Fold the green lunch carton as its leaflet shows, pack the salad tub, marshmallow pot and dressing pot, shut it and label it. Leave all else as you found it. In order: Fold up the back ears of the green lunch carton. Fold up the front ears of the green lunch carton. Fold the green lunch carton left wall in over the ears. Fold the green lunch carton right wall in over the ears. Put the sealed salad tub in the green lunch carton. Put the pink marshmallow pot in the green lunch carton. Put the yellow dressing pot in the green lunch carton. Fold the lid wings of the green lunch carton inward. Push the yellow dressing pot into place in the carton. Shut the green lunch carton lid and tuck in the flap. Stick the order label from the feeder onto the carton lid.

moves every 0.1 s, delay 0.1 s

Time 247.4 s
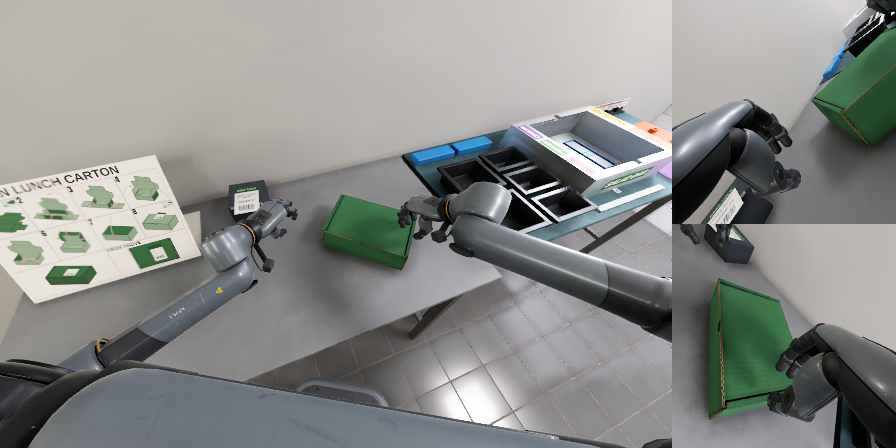C552 R548632347499600503447496584030t517523623i526570625m506570624r485571621e619572255 L462636356517586549458551425030t517476623i526431624m506429624r485430621e391604245 E508552

R515497514499483499500t500499500 L457507503514489494500t500496500i500502500m500502500
R515497514498483499500 L458507503514488494500t499506502i500496501m500500501
R514497514498484499500 L458507503514488494500
R512497513498485500500 L458507504513489494500
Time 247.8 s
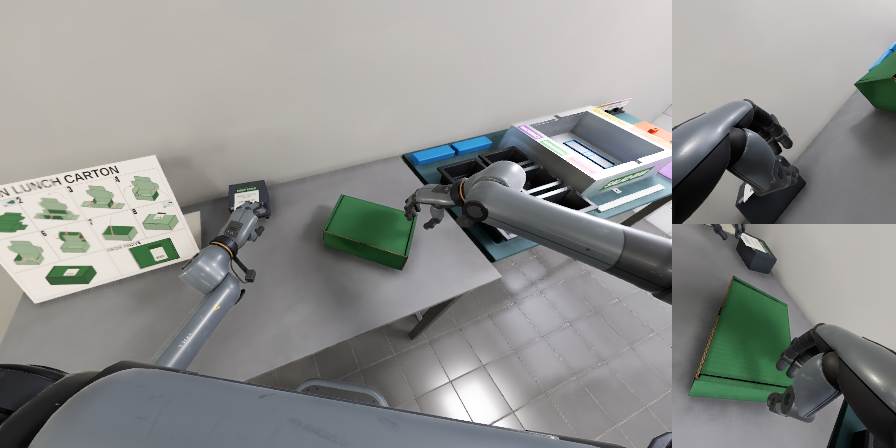C552 R554630353500600501427499568032t517523623i526571625m506571624r485571621e618565261 L444638359516572568477570432026t517474623i525432624m506430625r485430621e408615225 E508552

R508498508499490500500 L458507504513489494500
L462506504513489494500i500499500
L477504502508493496500
hold
